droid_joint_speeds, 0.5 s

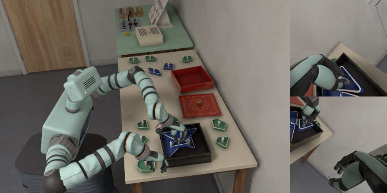R joints 140 97 -103 114 114 -74 58, 555 -292 987, 0 1 -100, 98 18 0, 21, tips 12 22 104, 18 57 105, 3 56 106. L joints 134 28 -95 73 110 -93 114, 633 -64 936, 0 1 -100, -98 -19 0, 5, tips 13 -29 104, 18 -45 105, 3 -48 105. Torso joints 101. Base. Camera 680 -1105 1924, -15 81 -57, 99 13 -7

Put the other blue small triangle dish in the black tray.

[0.00, 0.04, 0.00, 0.01, 0.01, 0.01, -0.03, 0.73, 0.000, 0.000, 0.000, 0.000, 0.000, 0.000, 0.000, 0.000, 0.000, 0.01, -0.03, 0.00, -0.02, 0.01, -0.02, 0.01, 1.00, 0.000, 0.000, 0.000, 0.000, 0.000, 0.000, 0.000, 0.000, 0.000, 0.000, -0.014, -0.016, -0.051]
